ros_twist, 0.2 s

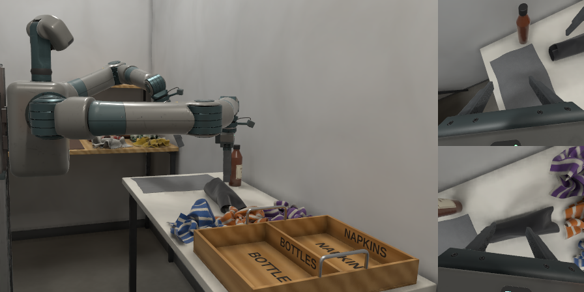R 680 -124 93, 4 2 -100, -46 -89 -4, 84. L 593 184 180, 43 0 -90, -24 -97 -11, 100. Base. Camera 32 -1506 445, 40 90 -16, 92 -40 4

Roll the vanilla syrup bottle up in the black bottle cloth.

right_twist: {linear: {x: -0.021, y: 0.002, z: 0.006}, angular: {x: 0.04, y: -0.07, z: -0.69}}
right_gripper: {position: 0.084}
left_twist: {linear: {x: 0.000, y: 0.000, z: 0.000}, angular: {x: 0.00, y: 0.00, z: 0.00}}
left_gripper: {position: 0.100}
cmd_vel: {linear: {x: 0.000, y: 0.000}, angular: {z: 0.00}}
